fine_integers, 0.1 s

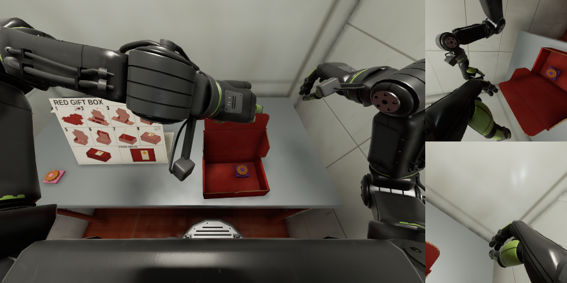R 461 -281 1150, 42 1 -91, 91 0 42, 3, tips 15 38 125, 24 56 126, 6 55 126, -10 40 66, -21 39 59. L 362 -43 1163, 71 3 -70, 1 100 6, 83, tips 15 3 124, 24 -96 126, 6 -95 126, -10 -40 66, -21 -39 60. Base. Head 0 54. Camera 96 -1 1407, 59 0 -81, 0 -100 0
46069,-28145,114998,19869,19810,4437,261,1510,3793,12453,2397,5582,12591,648,5527,12569,-958,3981,6616,-2143,3928,5949,36185,-4350,116332,358,23476,630,8310,1495,253,12431,2380,-9578,12553,592,-9536,12560,-1002,-4029,6623,-2112,-3929,5970,0,0,0,-4,9350

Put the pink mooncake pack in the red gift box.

46089,-28150,114996,19874,19808,4431,262,1472,3753,12442,2409,5526,12504,650,5539,12576,-959,3984,6628,-2116,3934,5884,36936,-2364,121168,498,23218,701,8298,1502,246,12433,2378,-9594,12550,589,-9552,12560,-1004,-4028,6631,-2082,-3934,5976,0,1,1,5,9350
